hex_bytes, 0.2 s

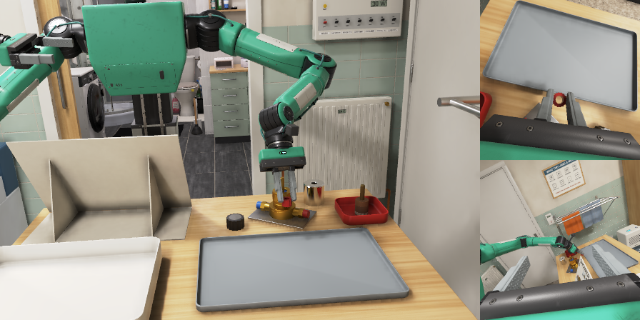R -436 78 1085, 100 7 -5, -6 23 -97, 110. L 97 447 1006, 7 82 -57, -99 0 -13, 22. Base. Camera 551, -1 32 95, 100 4 0

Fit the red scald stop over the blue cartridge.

80080080080080080000073C7E05DB8288067DAFFF800800800
